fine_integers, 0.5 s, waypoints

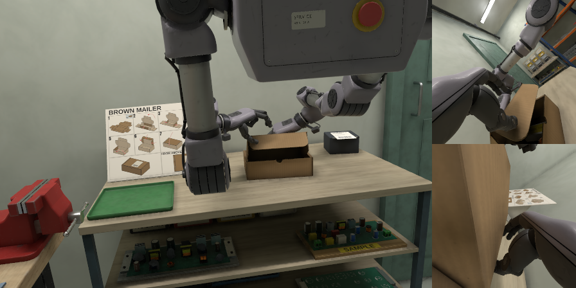R 640 -42 908, 31 24 -92, -4 97 23, 57, tips 15 11 124, 24 82 126, 5 83 125, -11 40 66, -27 38 59. L 477 39 1022, 39 -62 -68, -21 66 -72, 57, tips 17 -11 124, 24 -83 125, 5 -84 125, -11 -40 66, -27 -38 59. Base. Camera -587 179 1268, 97 2 -25, 0 -100 -8
64028,-4206,90765,-92,28039,3428,5674,1514,1097,12428,2372,8249,12552,500,8294,12507,-1130,4007,6611,-2705,3764,5927,47671,3894,102174,-5137,25927,-10751,5695,1738,-1130,12414,2377,-8292,12491,500,-8358,12482,-1132,-4019,6581,-2706,-3765,5922,0,0,0

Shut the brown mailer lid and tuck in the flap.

64035,-4232,90742,-118,28049,3430,5710,1527,1137,12424,2367,8243,12549,500,8258,12506,-1150,3997,6565,-2749,3831,5892,51773,3655,100937,-8480,29936,-10366,5930,1219,-902,12379,2384,-8306,12492,500,-8373,12485,-1149,-4017,6590,-2707,-3761,5925,7,0,-1
